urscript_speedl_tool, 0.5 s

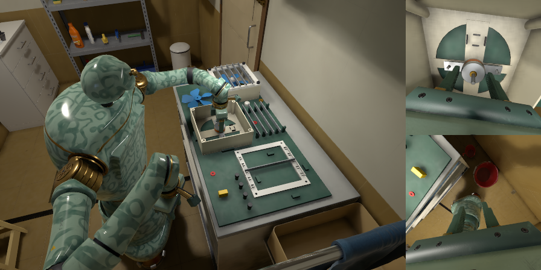R -114 666 316, 0 100 -1, -31 -1 -95, 38. L 51 775 792, 0 100 0, 12 0 -99, 61. Base. Camera 1659, -3 73 68, 100 4 0

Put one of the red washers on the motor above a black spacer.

speedl(in_tool([0.000, 0.000, 0.000, 0.00, 0.00, 0.00]), a=5) # right
rq_move(167) # right
speedl(in_tool([-0.042, 0.139, -0.144, 0.00, 0.01, 0.18]), a=5) # left
rq_move(146) # left
set_base([0.000, 0.000, 0.000])
